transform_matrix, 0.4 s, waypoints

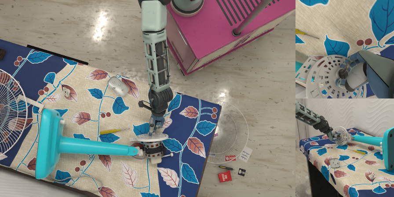R 792 489 82, 65 73 -20, -22 -7 -97, 25, tips 13 20 104, 20 58 105, 3 59 105, -9 35 47, -18 35 43. Camera 784 449 1352, -4 -9 -100, -88 47 0
matrix: 0.723 -0.224 0.653 0.792 -0.680 -0.066 0.730 0.489 -0.121 -0.972 -0.200 0.082; gripper: 0.025; thumb: 0.013 0.020 0.104; index: 0.020 0.058 0.105; middle: 0.003 0.059 0.105; ring: -0.009 0.035 0.047; little: -0.018 0.035 0.043

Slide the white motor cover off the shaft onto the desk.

matrix: 0.729 -0.210 0.652 0.788 -0.672 -0.034 0.740 0.478 -0.134 -0.977 -0.166 0.083; gripper: 0.011; thumb: 0.016 0.054 0.089; index: 0.018 0.039 0.099; middle: 0.004 0.039 0.097; ring: -0.009 0.036 0.046; little: -0.018 0.036 0.043
